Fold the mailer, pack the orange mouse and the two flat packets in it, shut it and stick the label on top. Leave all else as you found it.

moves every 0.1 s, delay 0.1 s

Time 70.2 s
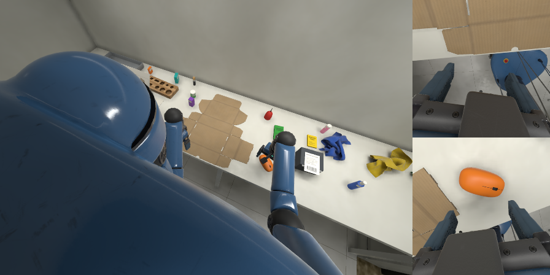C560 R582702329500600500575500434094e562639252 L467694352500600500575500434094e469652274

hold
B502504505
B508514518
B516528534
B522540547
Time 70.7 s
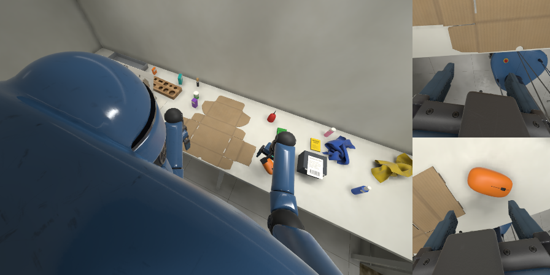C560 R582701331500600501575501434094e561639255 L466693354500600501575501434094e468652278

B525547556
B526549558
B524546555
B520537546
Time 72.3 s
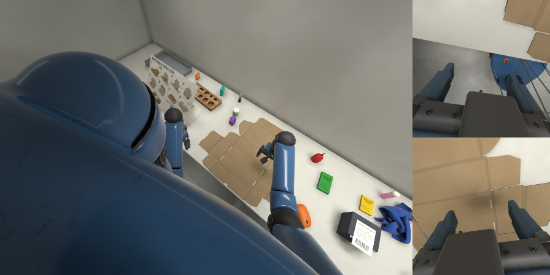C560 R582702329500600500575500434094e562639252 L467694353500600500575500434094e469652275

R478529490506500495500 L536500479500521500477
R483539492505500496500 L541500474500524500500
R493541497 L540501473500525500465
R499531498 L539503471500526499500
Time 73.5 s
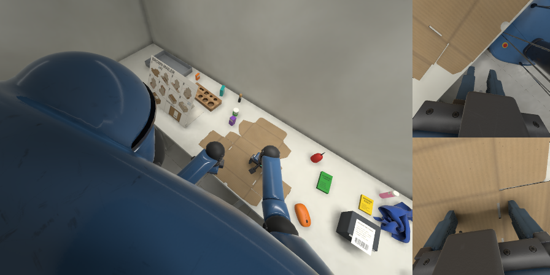C560 R576721327506600506575500434094e558642247 L514701312500600500473500404014e451649264

L533509465500525500493
L533512467499524499500
L530516470499522499495
L522528478499516500500
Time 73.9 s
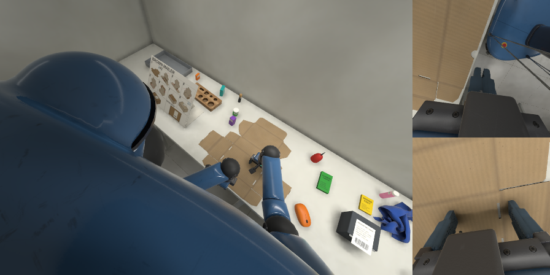C560 R577721327506600506575500434094e559642248 L526705299500600501444500417000e450649271

L514537488499510500500
L506526496
hold
L501501501
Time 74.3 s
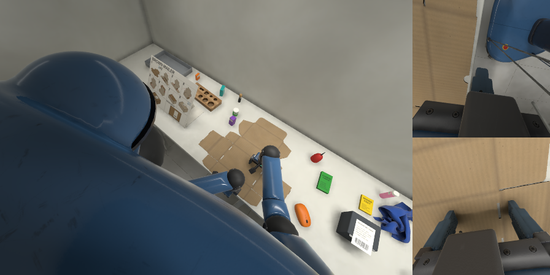C560 R576721327506600506575500434094e558642248 L530716294500600500434500425000e453650275

hold
L501502502
R499512500 L503508504
R499514500 L505515505
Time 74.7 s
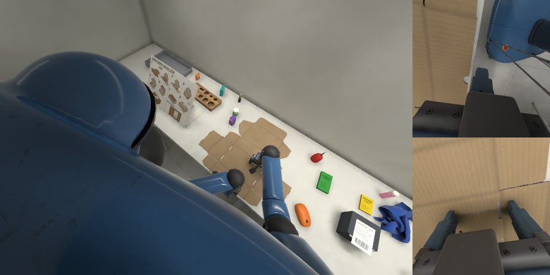C560 R577721327506600506575500434094e559642248 L531718294500600500434500425000e454650275

L504513505
L503508505
L506504507
L508501509
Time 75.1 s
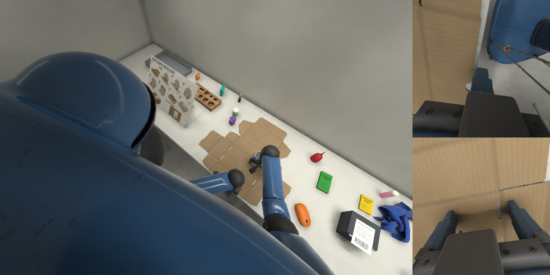C560 R577721327506600506575500434094e559642249 L533722296500600500434500425000e457651276

L505500508
L504500506
L505497505
L505492505501500499500
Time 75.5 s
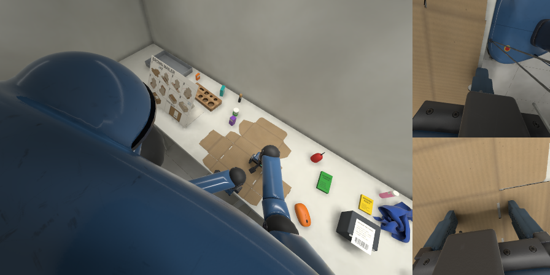C560 R577721328506600507575500433094e559642249 L533721297499600499434499425000e458651276

L506485507503500497500
L508480508505500495500
L511477512504500496500
L512476513503500497500
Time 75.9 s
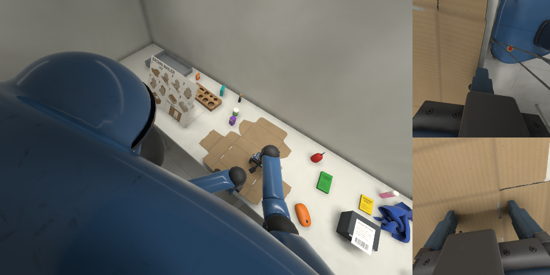C560 R577721328506600507574500433094e559642249 L534714299502600504434504425000e457651276

L504481505
R499515497 L493492494501500498500
L488509492
L491523495501500498500
